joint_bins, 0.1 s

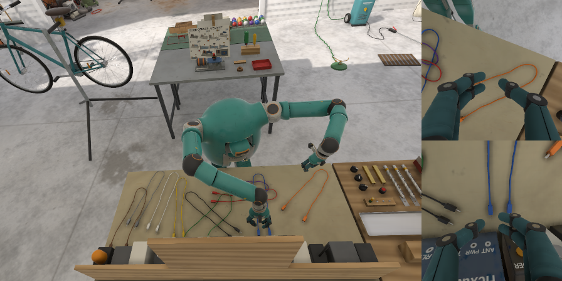R joints 125 41 -110 84 113 -62 -11, 551 -58 944, 11 2 -99, 32 95 6, 23, tips 0 -21 145, 12 19 146, -12 19 147. L joints 82 89 -54 115 112 -99 -41, 370 311 994, -22 -5 -97, -2 100 -5, 22, tips 0 20 145, 12 -19 146, -12 -19 146. Torso joints 450. Base. Camera 926 -302 2038, -66 12 -74, 28 95 -10

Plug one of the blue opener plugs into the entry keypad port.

127 125 122 127 128 135 128 45 128 128 128 128 128 128 128 128 128 129 128 129 128 128 128 128 44 128 128 128 128 128 128 128 128 128 127 128 128 128
